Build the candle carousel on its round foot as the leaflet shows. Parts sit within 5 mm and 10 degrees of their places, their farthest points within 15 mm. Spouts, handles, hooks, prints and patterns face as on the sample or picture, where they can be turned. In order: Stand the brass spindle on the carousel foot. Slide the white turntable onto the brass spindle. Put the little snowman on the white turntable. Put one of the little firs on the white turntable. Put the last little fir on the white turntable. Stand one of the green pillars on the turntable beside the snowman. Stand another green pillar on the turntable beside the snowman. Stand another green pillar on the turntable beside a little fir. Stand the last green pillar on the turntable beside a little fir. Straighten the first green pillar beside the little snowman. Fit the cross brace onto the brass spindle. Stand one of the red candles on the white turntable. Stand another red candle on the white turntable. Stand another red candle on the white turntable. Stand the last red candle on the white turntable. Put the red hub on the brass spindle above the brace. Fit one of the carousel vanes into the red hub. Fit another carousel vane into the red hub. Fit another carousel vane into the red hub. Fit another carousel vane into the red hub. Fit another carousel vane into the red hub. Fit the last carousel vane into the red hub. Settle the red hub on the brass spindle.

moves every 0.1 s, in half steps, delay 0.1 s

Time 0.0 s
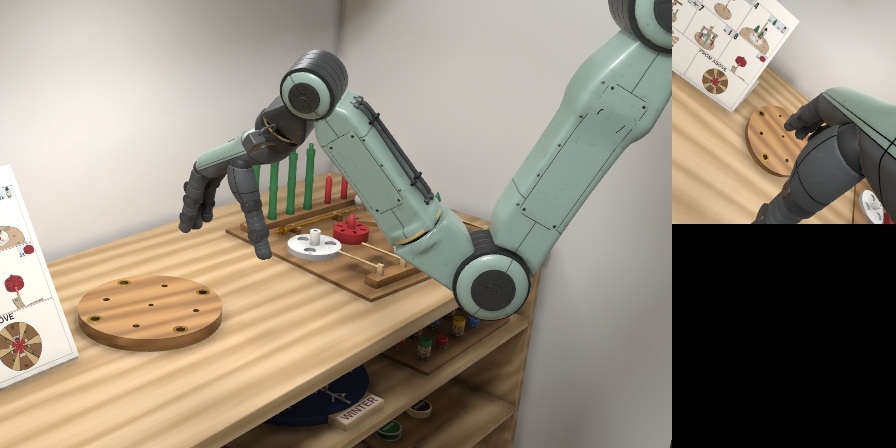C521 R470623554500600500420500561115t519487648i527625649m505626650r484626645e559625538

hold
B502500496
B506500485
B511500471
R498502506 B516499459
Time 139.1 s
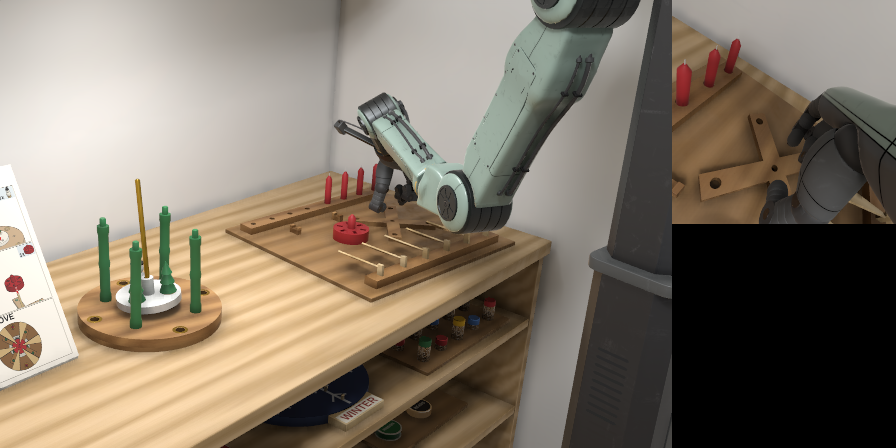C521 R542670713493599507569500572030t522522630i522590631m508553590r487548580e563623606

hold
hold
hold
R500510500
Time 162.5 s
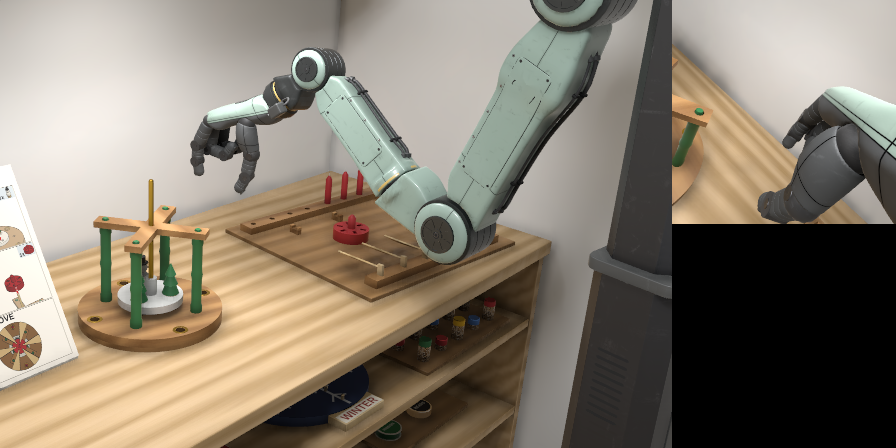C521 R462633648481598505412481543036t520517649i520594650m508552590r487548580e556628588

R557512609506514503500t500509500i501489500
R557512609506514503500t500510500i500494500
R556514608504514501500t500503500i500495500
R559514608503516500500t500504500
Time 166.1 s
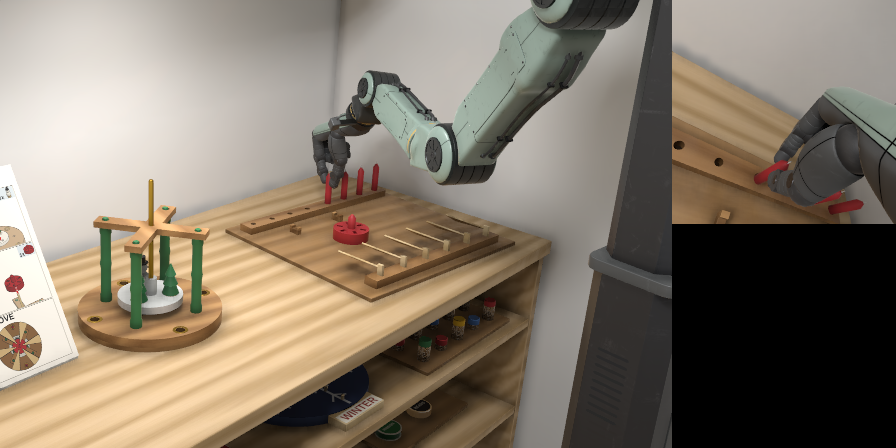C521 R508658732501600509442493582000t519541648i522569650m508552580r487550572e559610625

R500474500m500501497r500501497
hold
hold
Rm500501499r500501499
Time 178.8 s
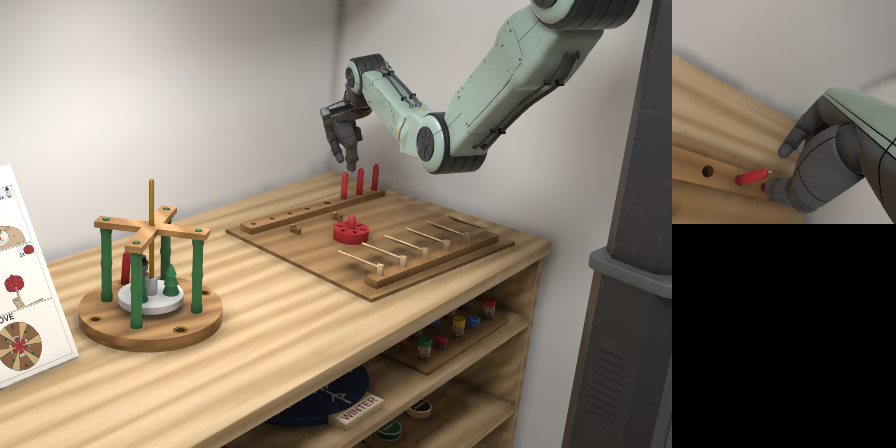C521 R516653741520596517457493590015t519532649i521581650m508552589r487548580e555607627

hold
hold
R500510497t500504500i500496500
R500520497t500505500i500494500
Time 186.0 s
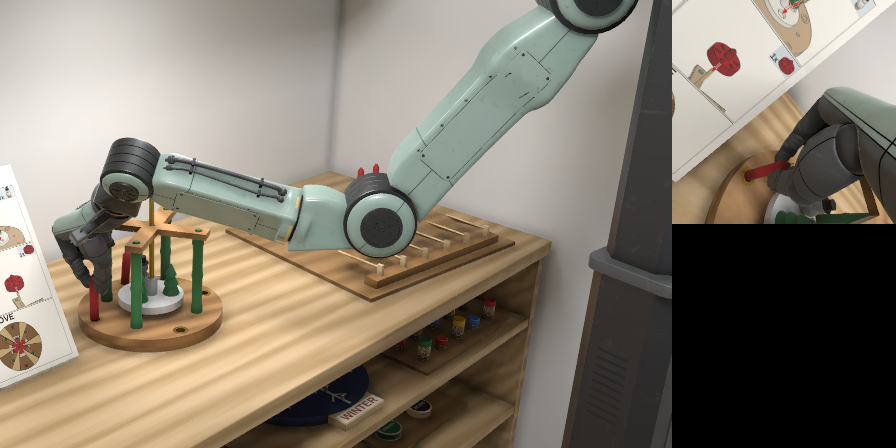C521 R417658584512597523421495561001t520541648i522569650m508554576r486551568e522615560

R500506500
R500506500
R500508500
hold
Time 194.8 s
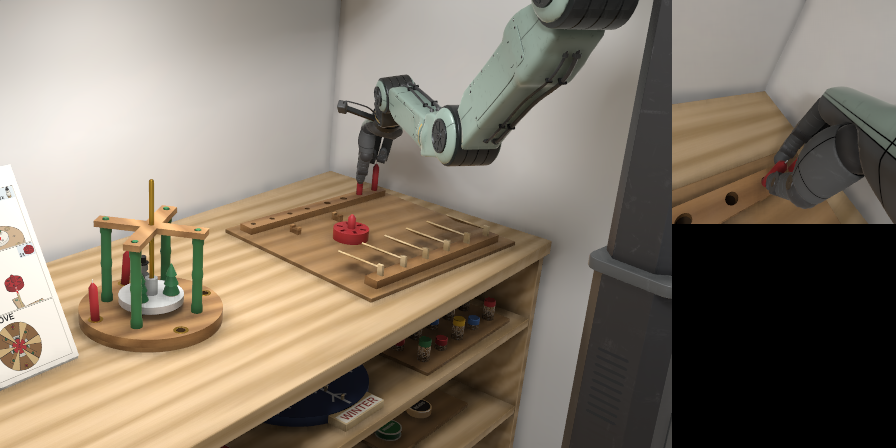C521 R526662750484598508508493599003t520537648i522568650m508552589r487549579e562604632

Rt501511497i501491497m500500496r500500496
Rm500500496
R499496499i501491497m500500496r500500497
R500488500t501508498m500500496r500500497
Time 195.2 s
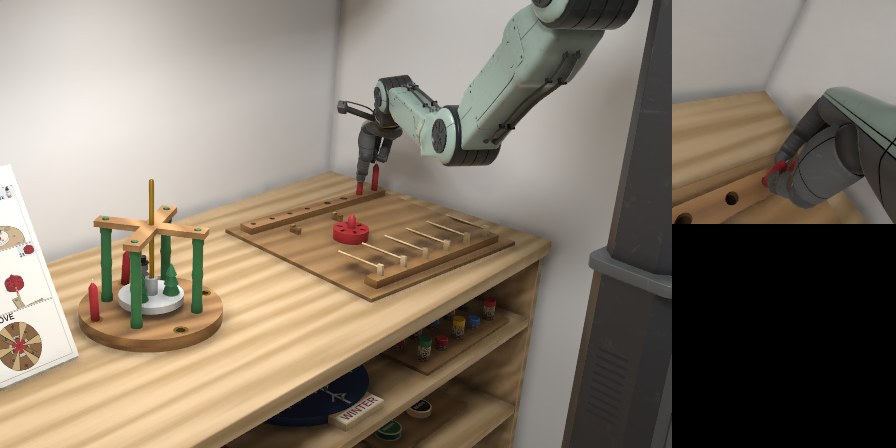C521 R526662750484598508508493599001t520539648i522567650m508552584r487549575e562604632

R500480500m500500496r500500497
R500468500m500500496r500501497
R500462500
R500476500m500500497r500501497
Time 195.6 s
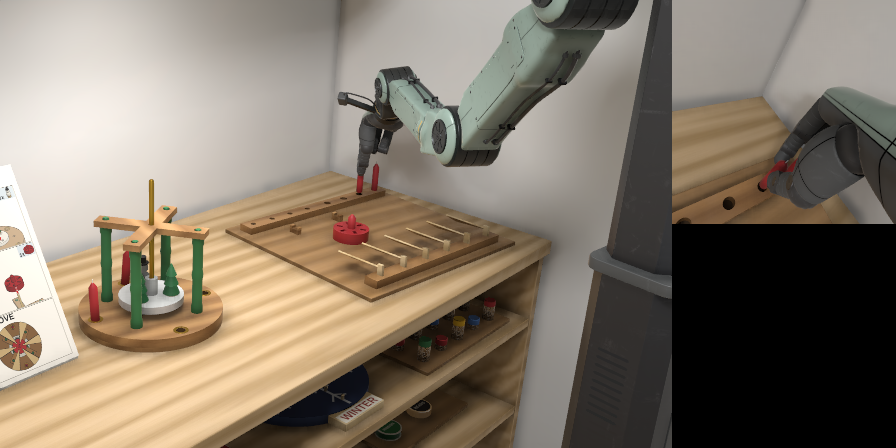C521 R526655750484598508508493599001t520539648i522567650m508553579r487550571e562605632

R500492500
Rm500501497r500501497
hold
R499498499
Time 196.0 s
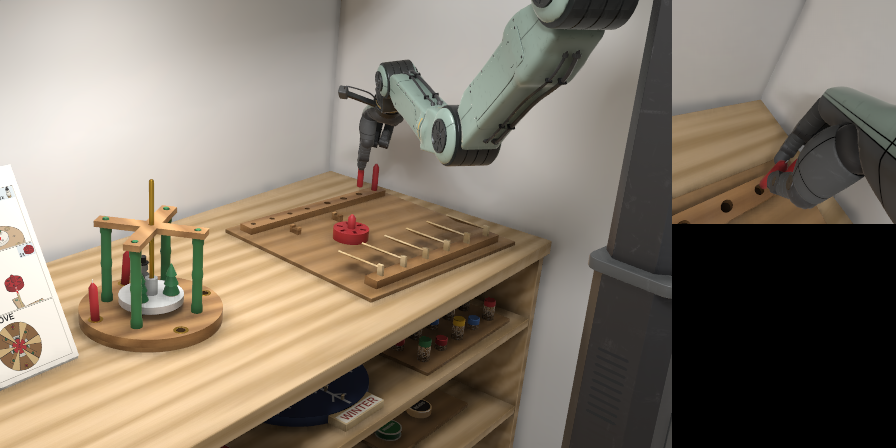C521 R526654750484598508508493599002t520539648i522567650m508554576r486551568e562604632

R495490490500496500500
R488484478500490500500
R472486450500482497500
R460492423500478497500
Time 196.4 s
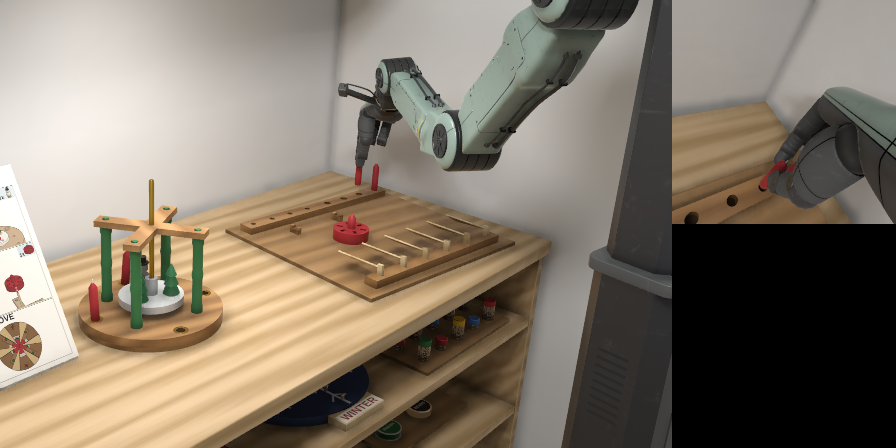C521 R523652744484598507500493600002t520539648i522567650m508554576r486551568e562608628

R449498402501480499500
R444498392503482500500
R442500388500482500500t502509498r500501500
R442502388500484500500
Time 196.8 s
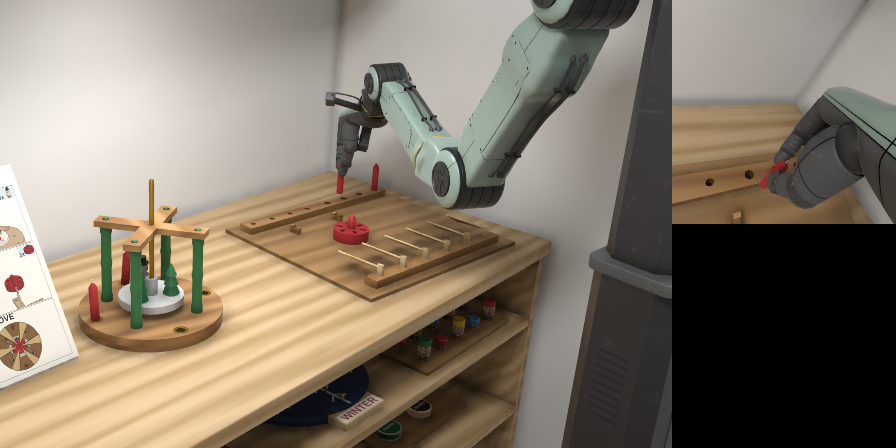C521 R511651721484598507486491599002t520539648i522567650m508554576r486551568e561620611

R442504388500484500500
R442504388499484501500
R441502387499486501500
R441502387500486500500
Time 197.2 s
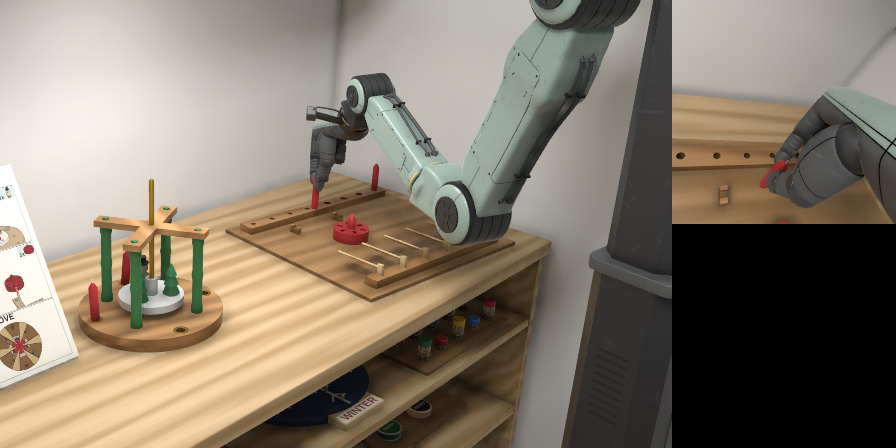C521 R498651696483598506475490596002t520539648i522567650m508554576r486552568e562627595

R441502389500486500500
R441504389500486500500
R441504387500486500500
R442502388500486500500
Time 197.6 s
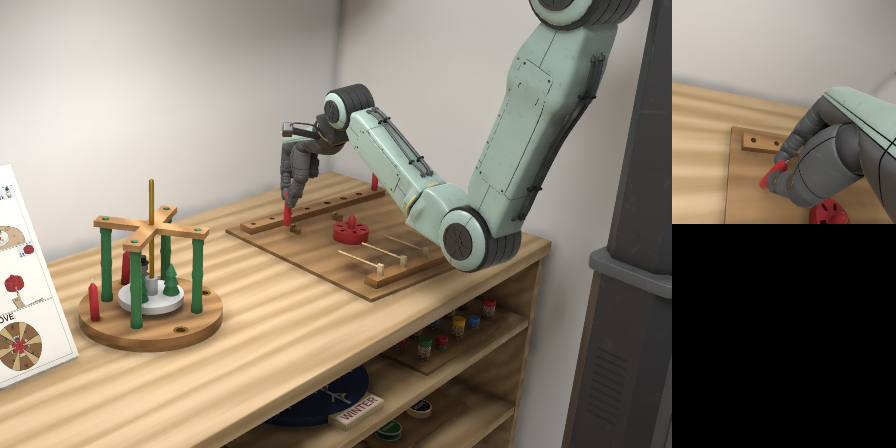C521 R485652671483598506465488593002t520539648i522567650m508554576r486552568e564631582

R442502388499486501500
R442504388499484501500
R442506388500484500500
R441504389501484501500
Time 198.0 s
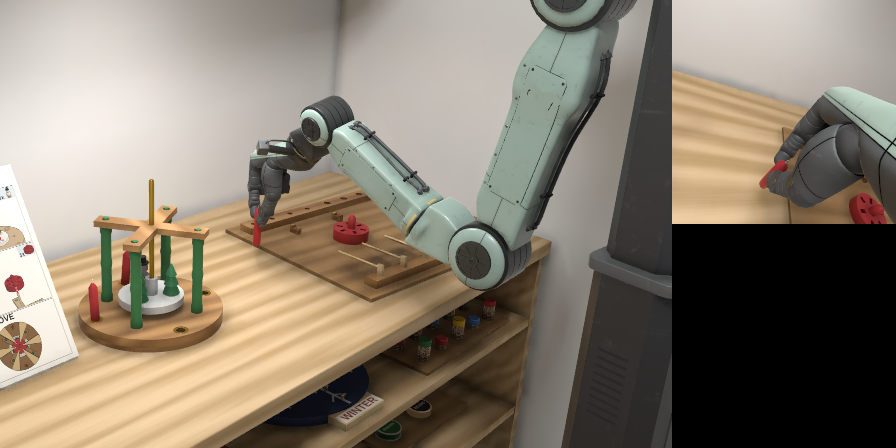C521 R473652646482598505455487588002t520539648i522567650m508554576r486552568e566632574

R441506389501482501500
R443506391501480501500
R449506402501476501500
R456510414503474503500
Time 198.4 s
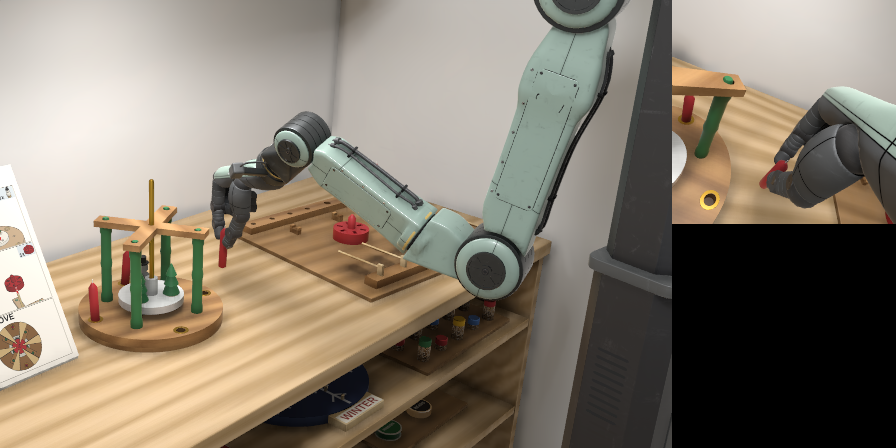C521 R460653622481598505442485580002t520539648i522567650m508554576r486552568e567633569

R472516445501480501500
R486520471503486500500
R494514489
R499504499499496501500
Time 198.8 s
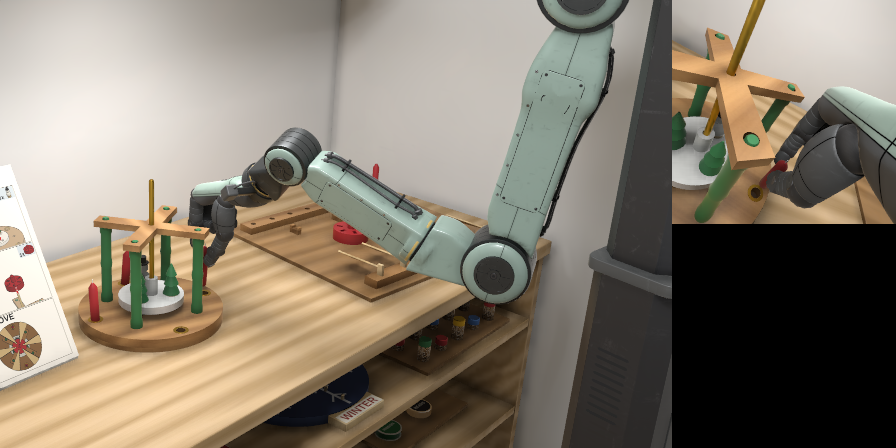C521 R456657614481598506434483573002t520539648i522567650m508554576r486552568e569633567

hold
hold
R500500500493500496500
R500500500485500492500
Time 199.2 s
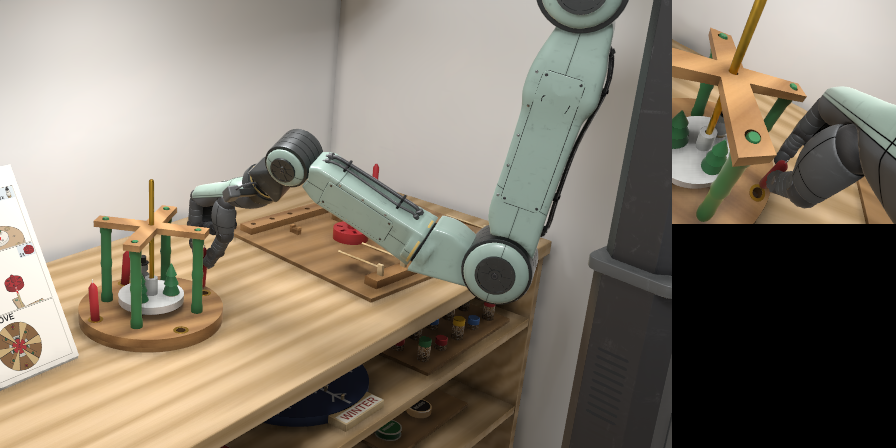C521 R456657614481598502433485572002t520539648i522567650m508554576r486552568e568633568

R499500501481500491500
R500502503483500492500
R499500501490500493500
hold
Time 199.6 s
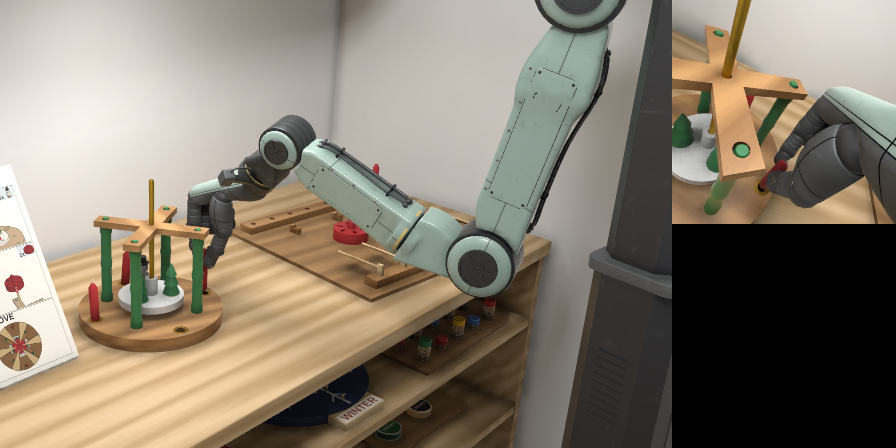C521 R456657613487599491432498573002t520539648i522567650m508554576r486552568e563632570

hold
Ri501492498
hold
R501502501
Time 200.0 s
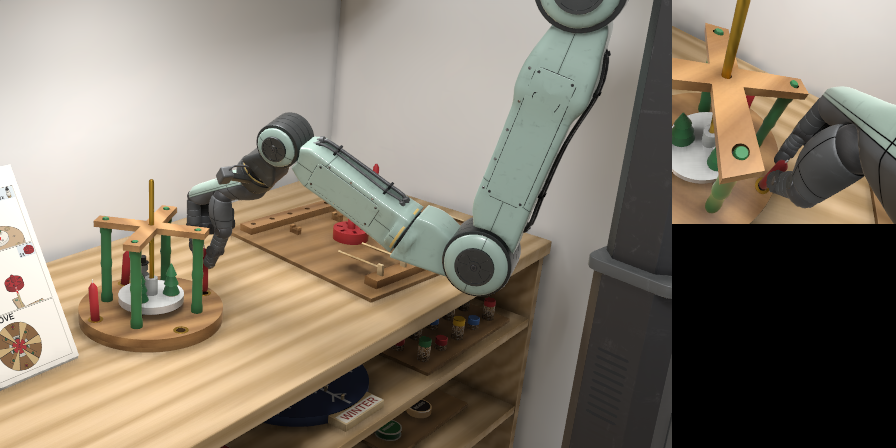C521 R456657613487599491432498573002t520540648i522568650m508554576r486552568e562632570

R501506501
hold
R500504500
R500504500
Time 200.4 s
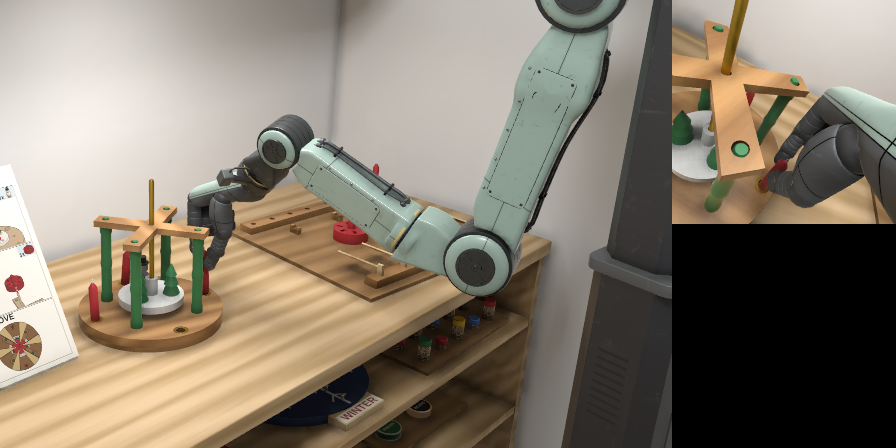C521 R456658613487599491432498573002t520540648i522568650m508554576r486552568e563632570

R500506500
R500506500
R501508499
hold
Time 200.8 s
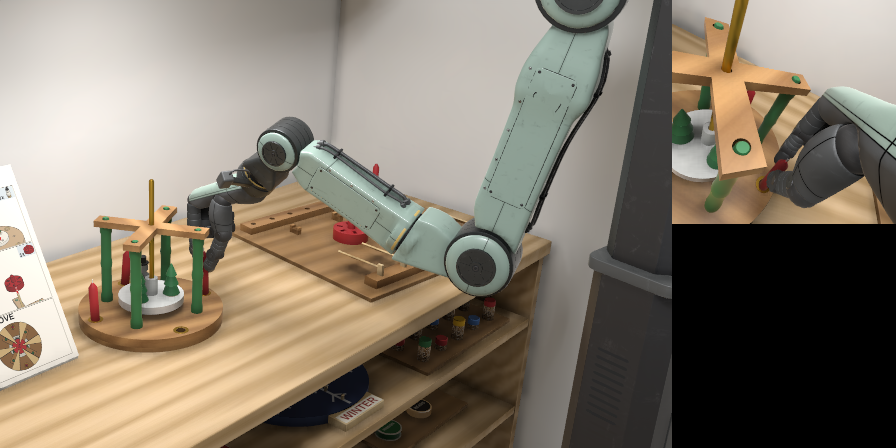C521 R456659614487599491432498574001t520540648i522568650m508554576r486552568e563632570

R501508499500500500500
hold
hold
R500500500
R500492500
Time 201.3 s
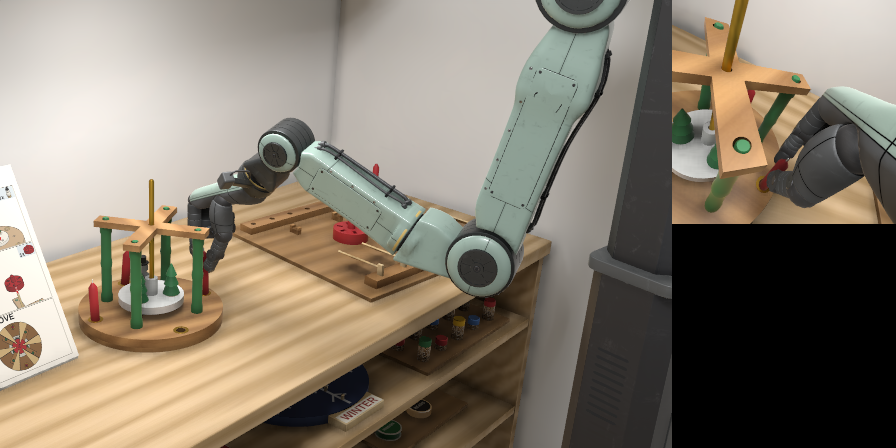C521 R456659613487599491432497574001t520540648i522568650m508554576r486552568e563632570

hold
hold
R500498500
hold
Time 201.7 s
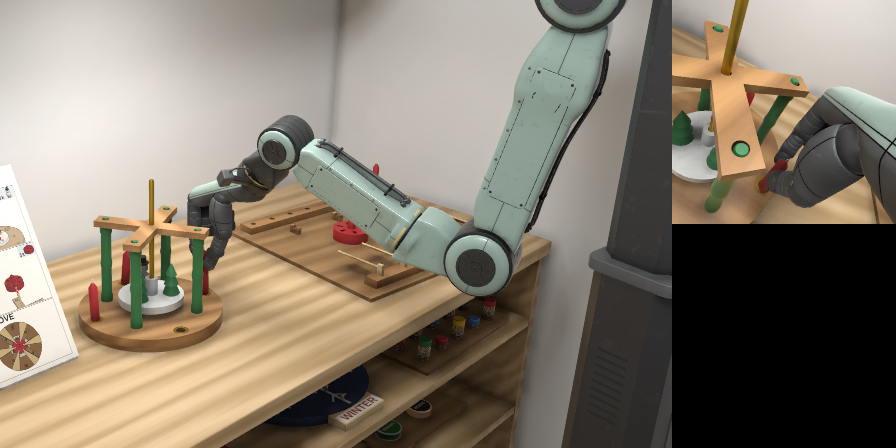C521 R456658613487599491432498574002t520540648i522568650m508554576r486552568e563632570

hold
hold
R501498499503500506500
R503498497508500510500
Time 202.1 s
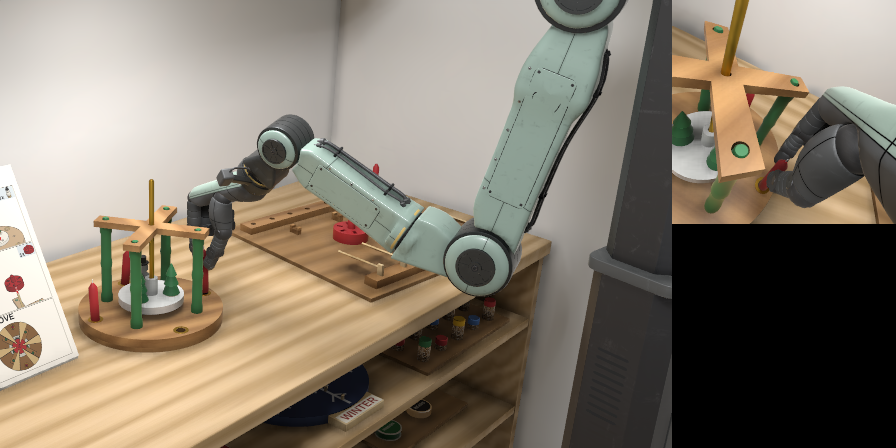C521 R456658613485599492432496573002t520540648i522568650m508554576r486552568e564632570

hold
hold
R499498501
hold
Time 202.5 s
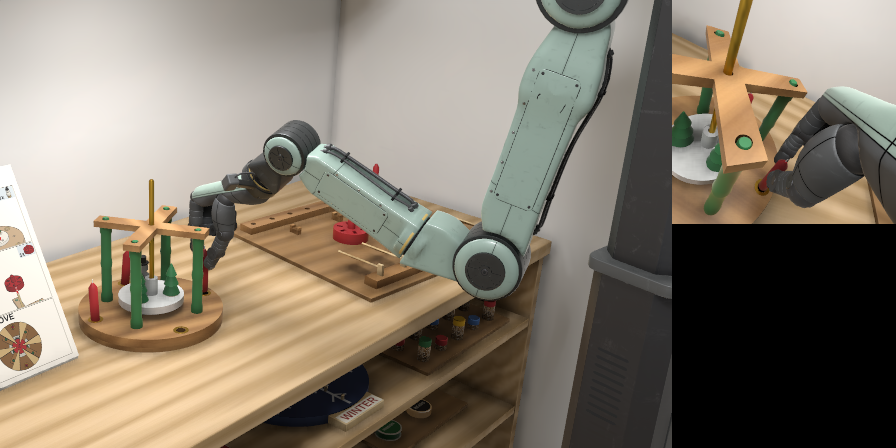C521 R456657613483598495432492573002t520540648i522568650m508554576r486552568e566633569

hold
hold
R500502500
R500504500
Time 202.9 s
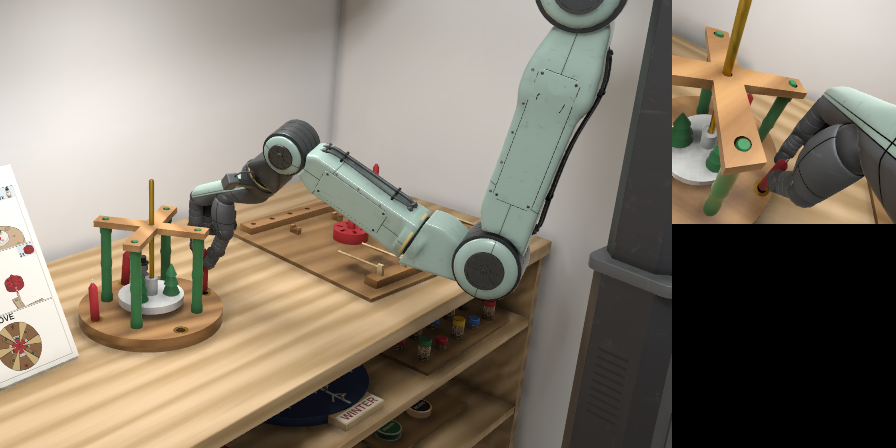C521 R456657613483598495432492573002t520540648i522568650m508554576r486552568e566633569

R500504500
R500504500
R501504501
R501506501
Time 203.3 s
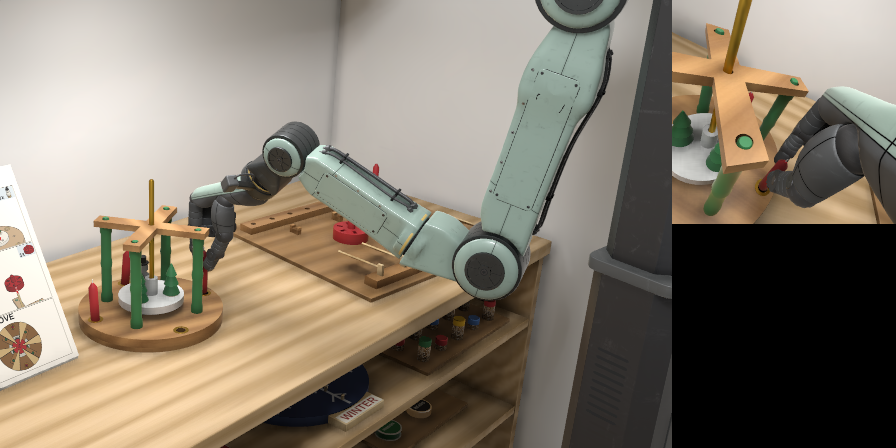C521 R456658613483598494432492573002t520540648i522568650m508554576r486552568e566633569

R500508500
R500508500
hold
hold
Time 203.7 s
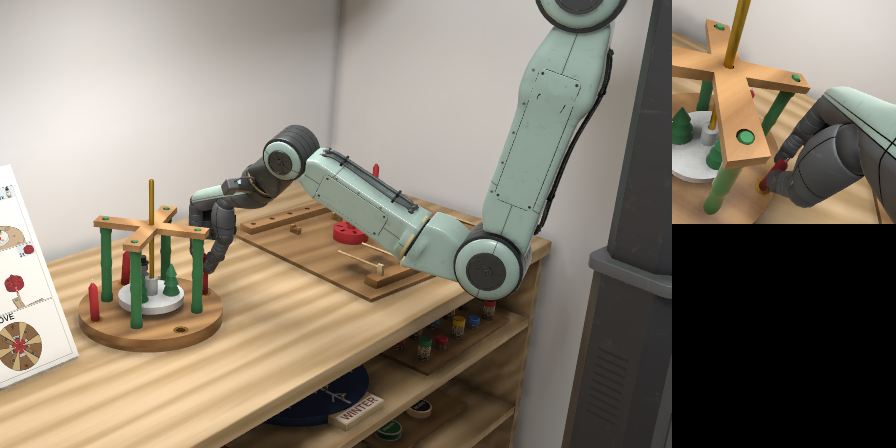C521 R456660614483598494432492573002t520540648i522568650m508554576r486552568e566633569

hold
R500510500t502513496i503486495
R500520500t502516495i503484494
R500522500t502517495i503482494
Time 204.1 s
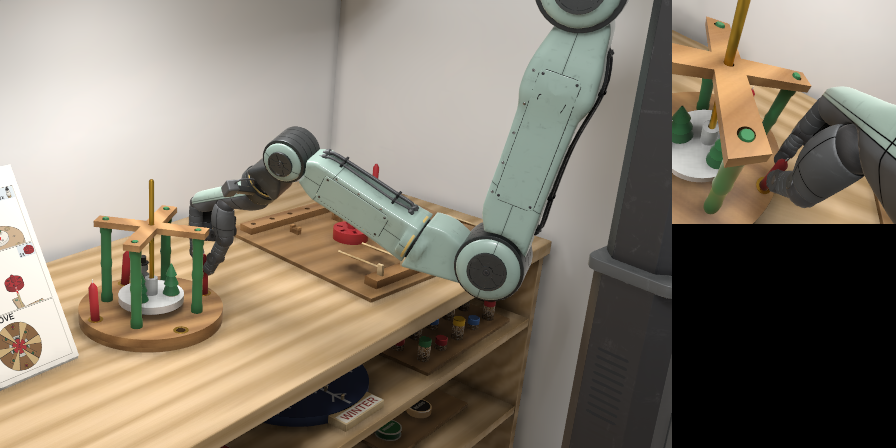C521 R456661614483598495432492573001t521540648i523567650m508554576r486552568e567633569

R500522500
R500522500
R501520499
hold
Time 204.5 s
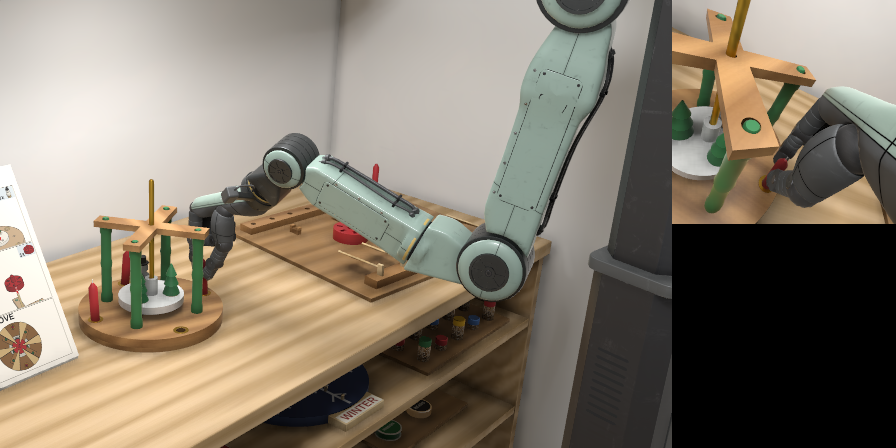C521 R456663614482598495433492573001t521541648i522567651m508554576r486552568e567633568

hold
hold
R501510499t501509498i501491497
R501504499t500501500i500500501
R500502500t500499500i500501500
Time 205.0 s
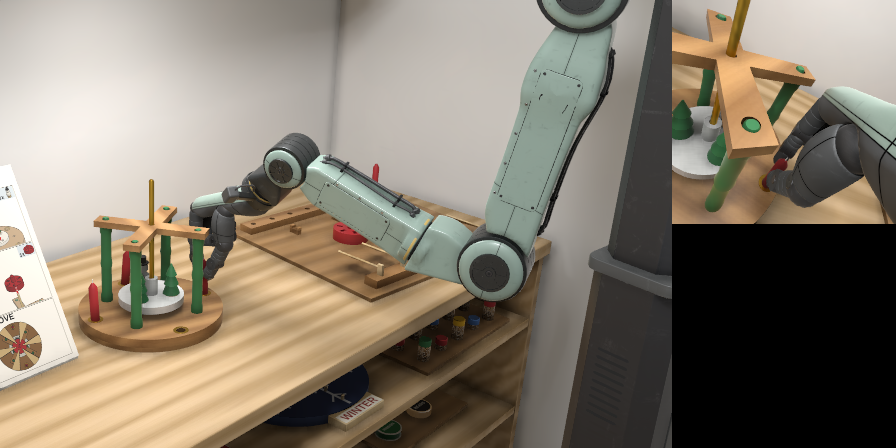C521 R456662613483598495433492573002t521540648i522568651m508554576r486552568e567633568

R500500500
R500490500t500499500i500500499
R502476504501500499500t500499500i500501500
R512468522504504493500t500495499i499505499m500500501r500500501
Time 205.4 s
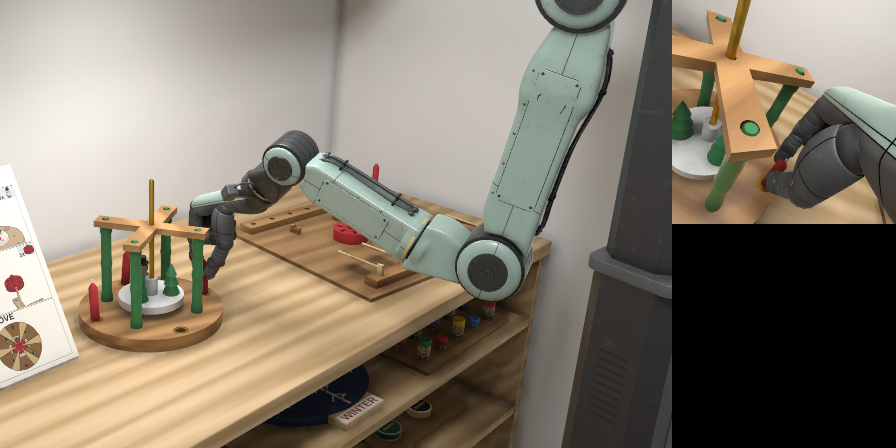C521 R456660614483598495432492573004t520538648i522570651m508554576r486552568e566633569

R525470544508508485500t500490500i499511499m500500502r500498505
R539478573511508483500i498511499m500499508r500497508
R551484598511506483500t499496501m500499506r500497508
R559490611509504487500i499502500m500497506r500499506
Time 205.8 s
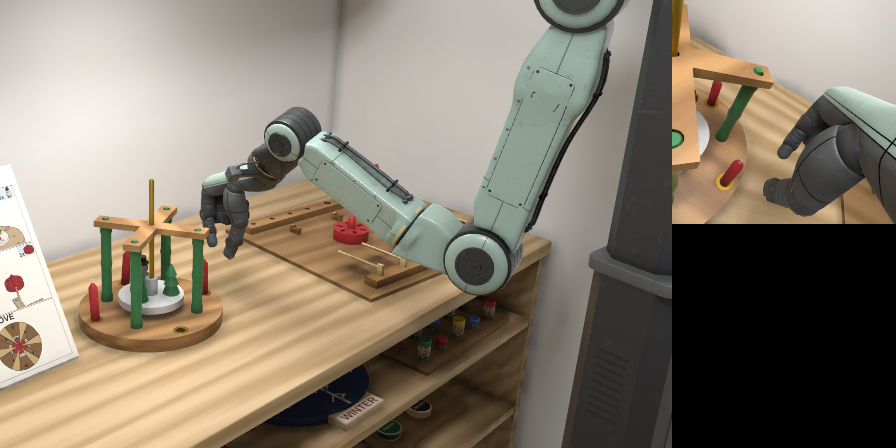C521 R465655630495600502436495577019t520529649i520581650m508553582r487549575e562632573

R559494613508504488500t500502500m500498505r500500504
R559496613508504488500t500502500
R559494613508504491500t500502500
R559496613508504491500m500501502
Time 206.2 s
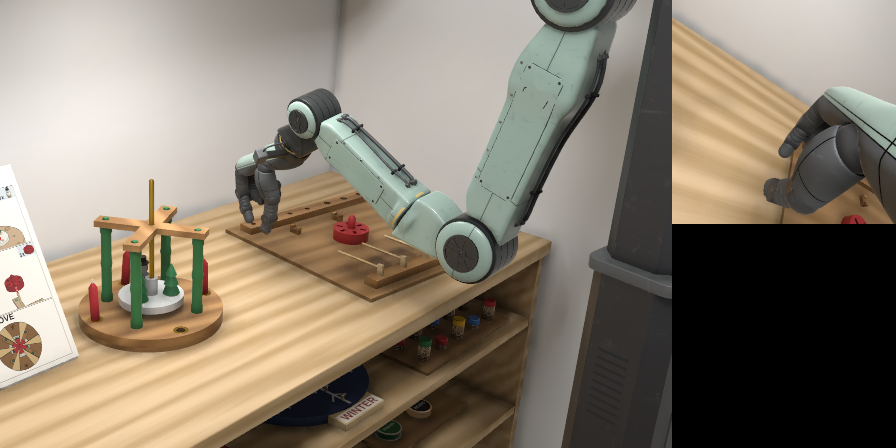C521 R479654655503600507438496578016t520531649i520581650m508550587r487549579e561631580

R559496613507504493500
R559498613507504493500
R559498613507504493500m499501501
R559498613507504493500m499501501
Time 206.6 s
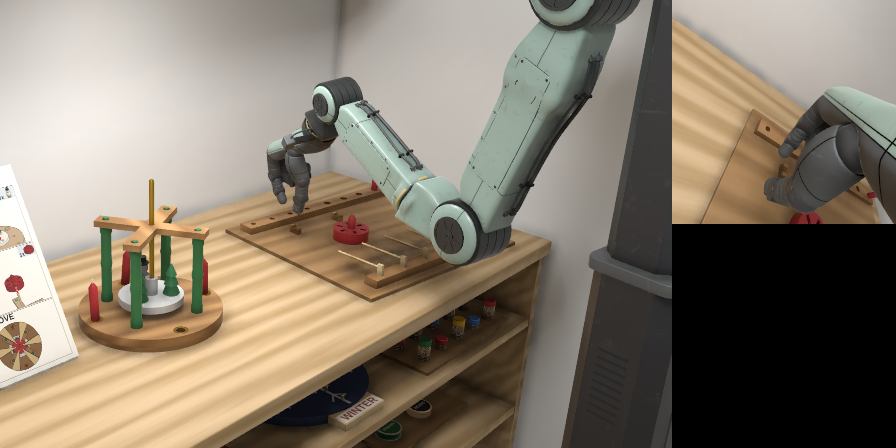C521 R493653681509599511440496580015t520532649i520581650m508551588r487549579e560628591

R559498613507502493500
R559498613508502491500m500501501
R559498613508504491500
R558498615507504493500
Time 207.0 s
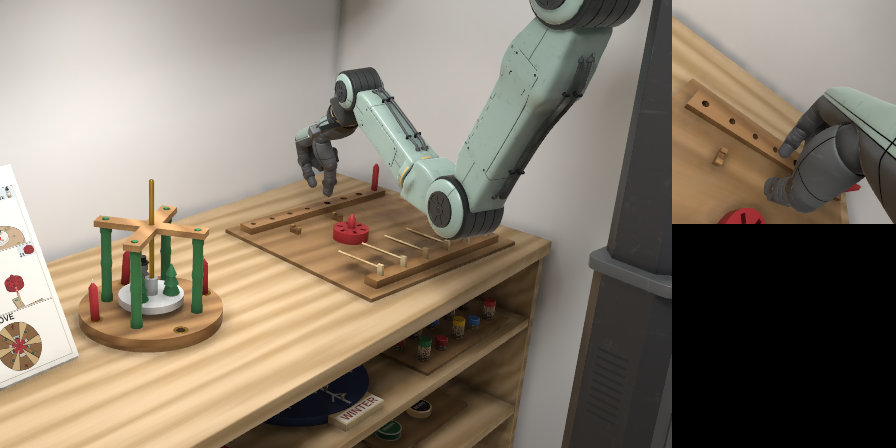C521 R506653706515598515441497581016t520531649i520581650m508552589r487549579e559622605

R558498615507502493500
R558498612507502493500
R558496612507502493500
R556496611510502492500
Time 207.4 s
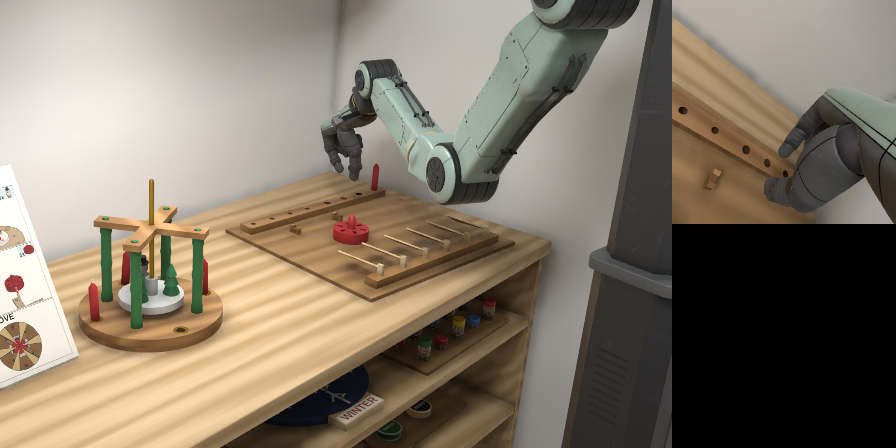C521 R520652732521596518442498582016t520532649i520581650m508552590r487549579e560613621

R555498609511502491500
R550500600511500491500
R542498587511500491500
R528504558507500498500
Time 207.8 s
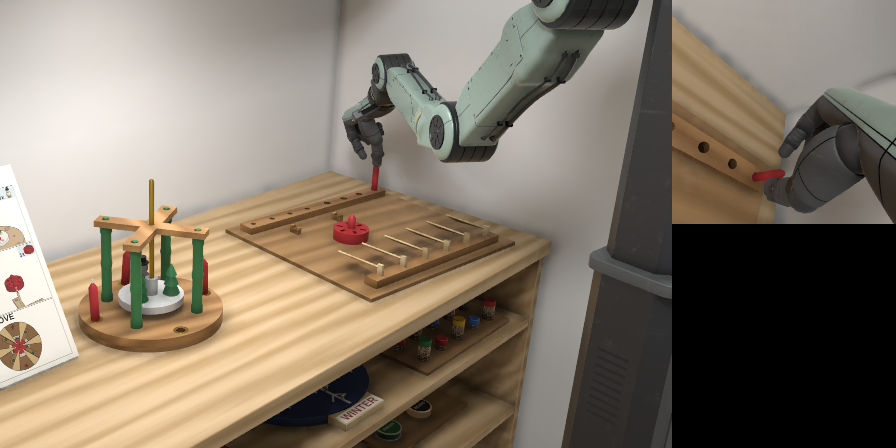C521 R532652755528593523443497582016t520532649i520581650m508552590r487549579e561600636

R514506529505500507500
R505506510
hold
hold
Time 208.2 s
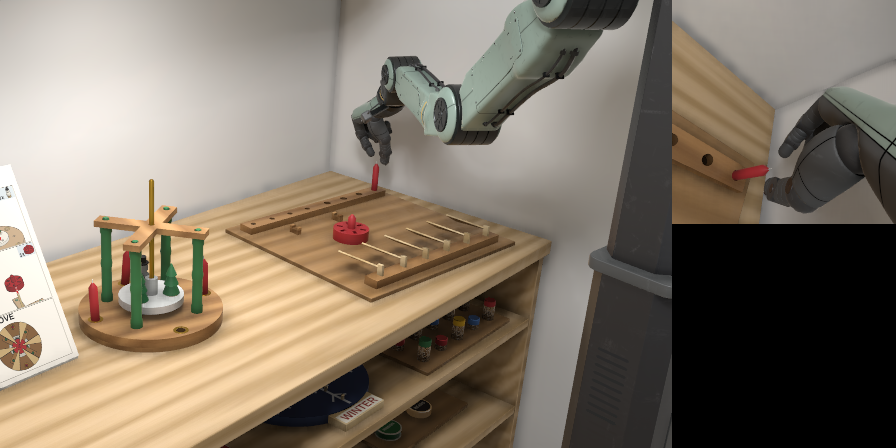C521 R534653759525593525443493582016t520532649i520581650m508552590r487549579e562597639

hold
hold
hold
R499510499t500504500i500497500
R500520497t500505500i501495500
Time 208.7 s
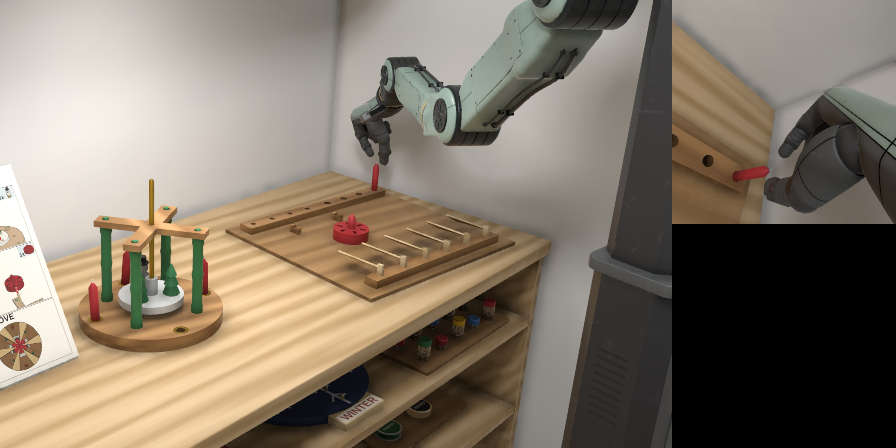C521 R534653759525593525443493582016t520532649i520581650m508552590r487549579e562598639

R501528499t500505500i501495500
R500530500t499505500i500495500
R500526500t499505500i500495500
R499520499t500505500i500495500
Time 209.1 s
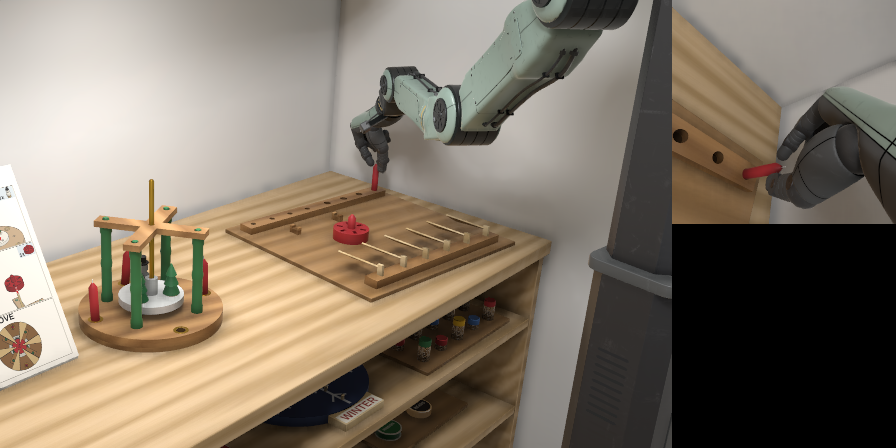C521 R534660758525593525443494582006t519538649i521575650m508552590r487549579e562597639

R500510500t500505500i500495500
Rt500505500i501495500
Rt500502499i500497499
Rt501506498i501494498m500500498r500500498
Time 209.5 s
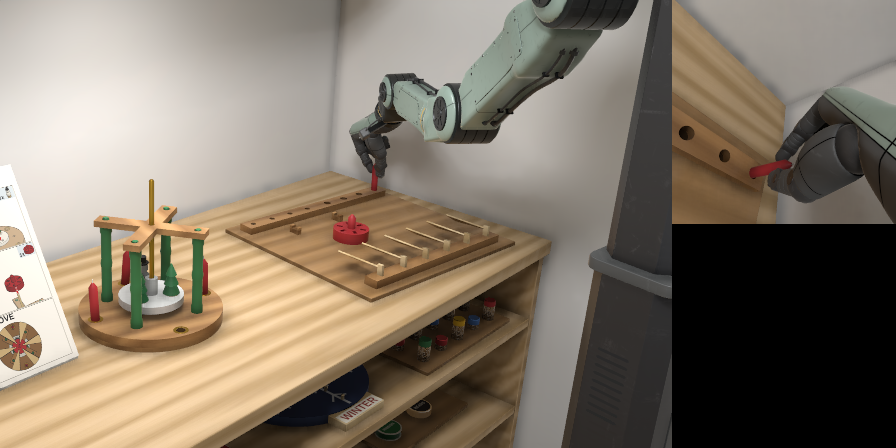C521 R534662758525593525443493582001t519542649i521571651m508553590r487549579e562597639

Rt502510496i502490496m500499496r500500496
hold
Rt501511497i501490497m500500496r500500497
Ri501490497m500500496r500500497
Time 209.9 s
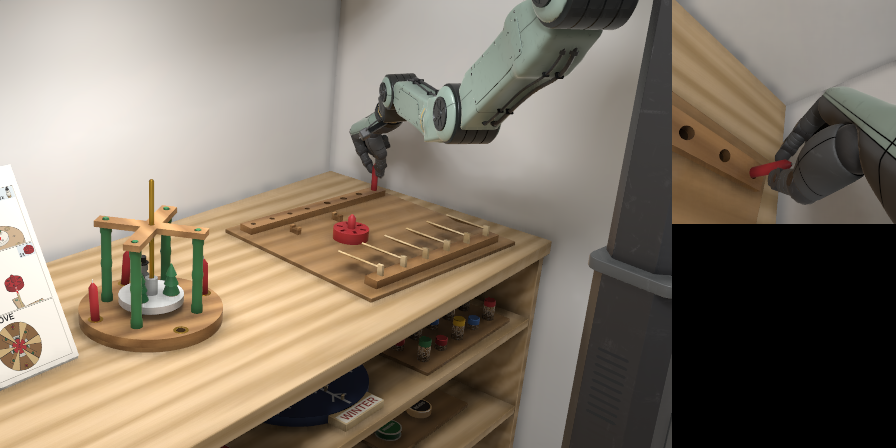C521 R534662758525593525443493582000t520542648i522570650m508552586r487549576e562597639

R499490499m500500496r500500497
R499478499m500500496r500501497
R500468500499500501500m500500496r500501497
R500462500
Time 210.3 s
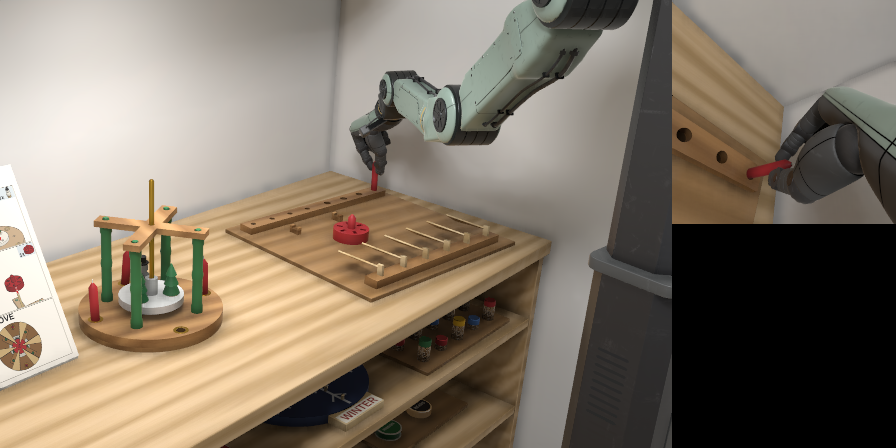C521 R534659758525593525443493582000t519543649i521570650m508552581r487549572e562598639

R500474500m500500497r500501497
hold
Rm500501498r500501498
hold
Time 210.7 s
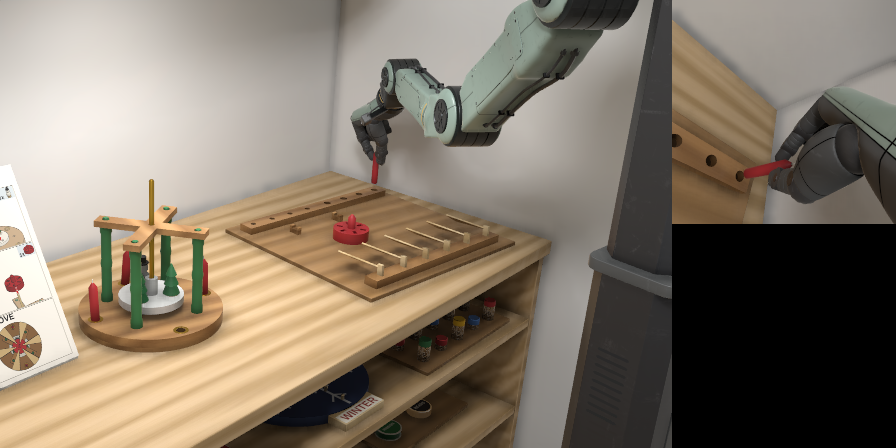C521 R534654758525594525443493582000t519543649i521570650m508552577r486550568e562598639

R500498500500498500500
R500488494499492499500
R497480486500484497500
R492476471500472497500
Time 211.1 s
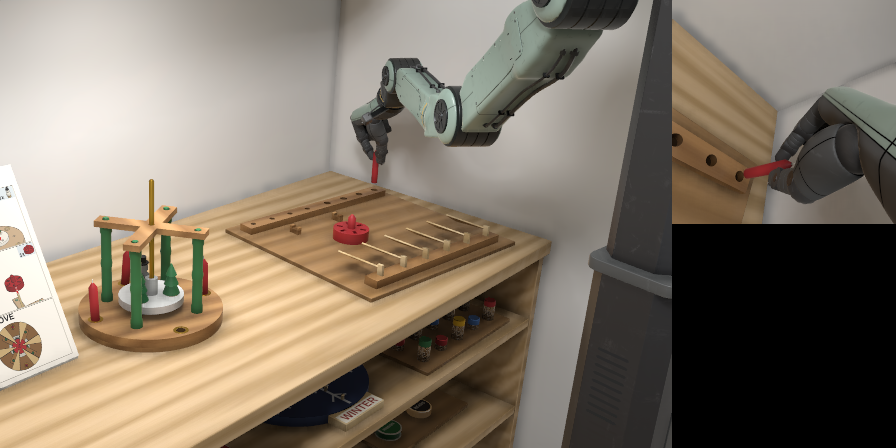C521 R533653757524594526439494579000t519543649i521570650m508553577r486551568e563599638

R488476454499460499500
R480478430497454500500
R473482411496456502500
R470486397497460500500
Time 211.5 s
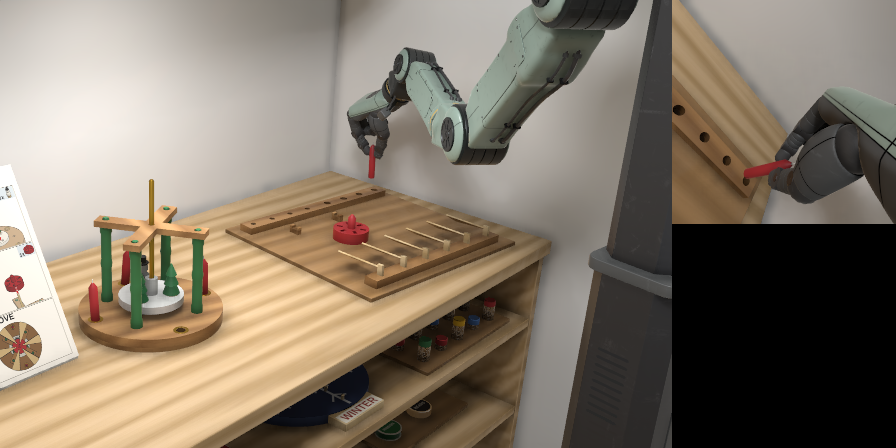C521 R529648745517593532418495557000t519543649i521570650m508553577r486551568e567608629

R465490387497462500500
R461494380496466502500
R461494380496468502500
R461496380497470500500
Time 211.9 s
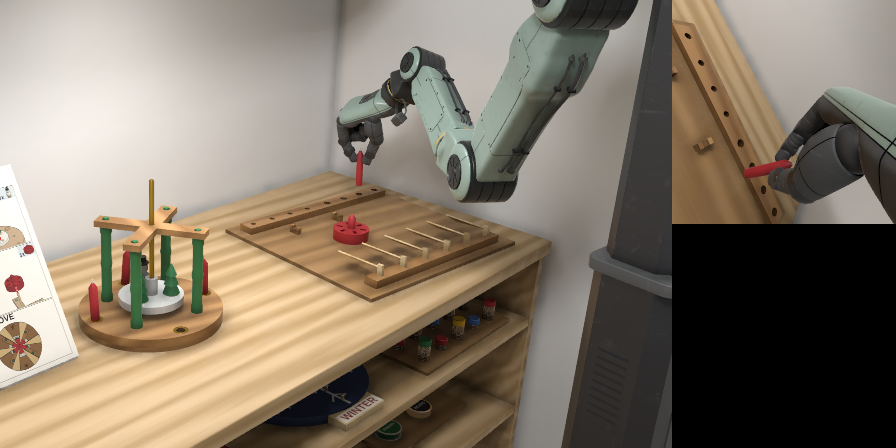C521 R521645720507594535406495533000t519543649i521570650m508553577r486551568e568619614

R461498380497474500500
R461500380494476500500
R459498379494476500500
R461500380497476500500
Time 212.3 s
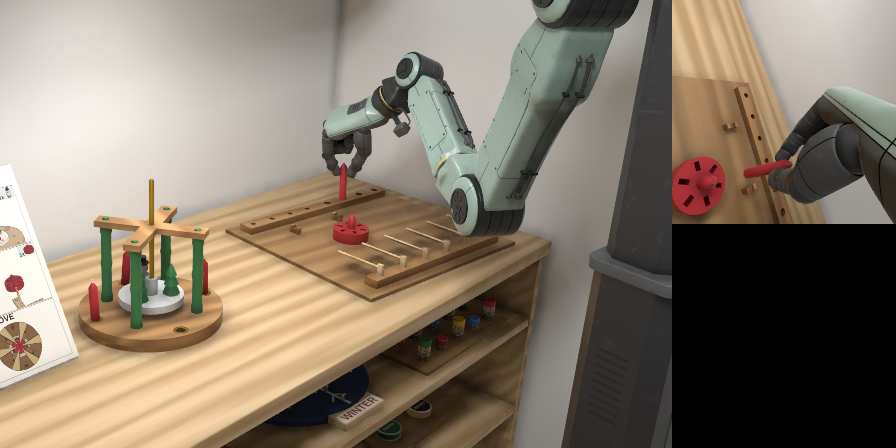C521 R512644693500594534401495513000t519543649i521570650m508553577r486551568e569627599

R461500380497476500500
R458500380497476500500
R456500382497476500500
R458502383496478502500
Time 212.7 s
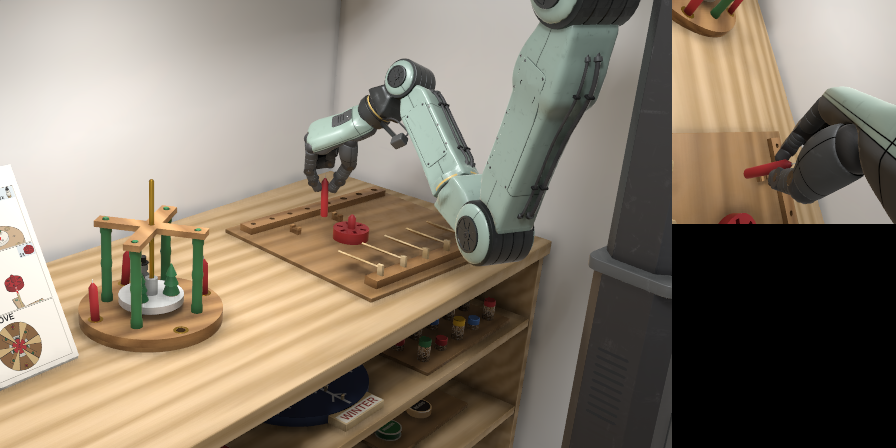C521 R503644667494594534400495495000t519543649i521570650m508553577r486551568e570631585

R458502383496478502500
R456502382497476500500
R455502380497476500500
R454504382496476502500
